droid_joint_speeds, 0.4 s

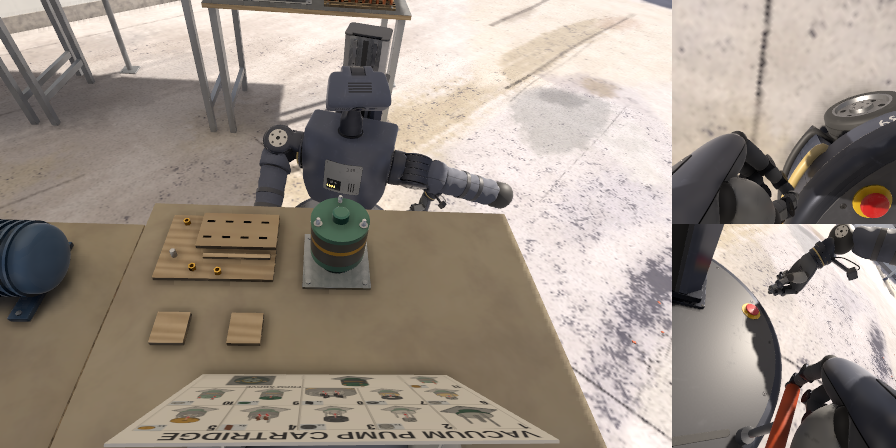R joints 60 -1 -98 106 83 -63 -42, 178 149 369, 0 0 -100, -82 57 0, 62, tips 15 -6 125, 15 96 125, 6 45 63, -10 42 56, -22 42 51. L joints -40 71 -100 106 -91 -52 -97, -168 258 287, 26 -84 -47, 14 -45 88, 0, tips 16 -45 122, 16 -58 126, 7 -43 74, -10 -40 67, -21 -39 60. Torso joints 233. Base. Camera 1024 144 1490, -65 -11 -75, -23 97 6

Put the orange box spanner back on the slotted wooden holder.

[0.01, 0.00, 0.01, 0.01, 0.01, -0.01, 0.02, 0.52, 0.000, 0.000, 0.000, 0.000, 0.000, 0.000, 0.000, 0.000, 0.000, 0.000, 0.000, 0.000, 0.000, 0.000, 0.000, 0.00, 0.00, 0.00, 0.00, 0.00, 0.00, 0.00, 0.99, 0.000, 0.000, 0.000, 0.000, 0.000, 0.000, 0.000, 0.000, 0.000, 0.000, 0.000, 0.000, 0.000, 0.000, 0.000, 0.000, 0.000, 0.000, 0.000]
